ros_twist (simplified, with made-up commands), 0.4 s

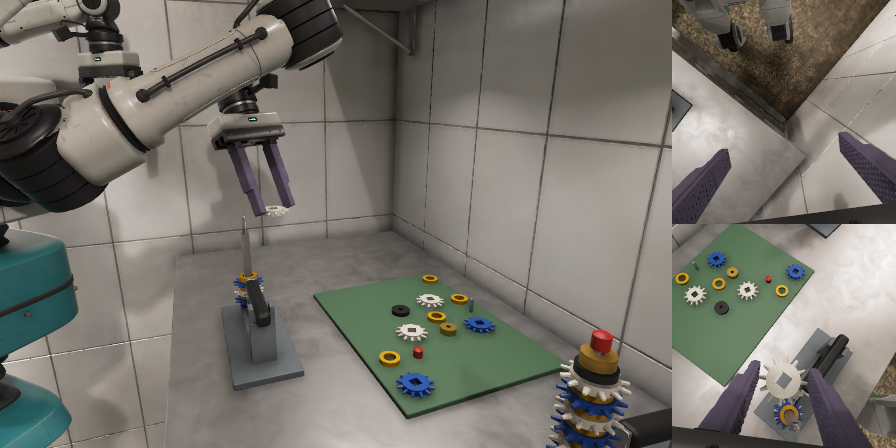R 381 -305 1090, -13 -41 -90, -95 31 -1, 56. L 427 107 1200, 0 0 -100, 0 100 0, 128. Base. Camera -247 -697 1272, 88 38 -29, 39 -92 -1

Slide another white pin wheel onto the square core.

right_twist: {linear: {x: -0.018, y: 0.131, z: 0.002}, angular: {x: 0.00, y: 0.00, z: 0.00}}
right_gripper: {position: 0.052}
left_twist: {linear: {x: 0.000, y: 0.000, z: 0.000}, angular: {x: 0.00, y: 0.00, z: 0.00}}
left_gripper: {position: 0.128}
cmd_vel: {linear: {x: 0.000, y: 0.000}, angular: {z: 0.000}}
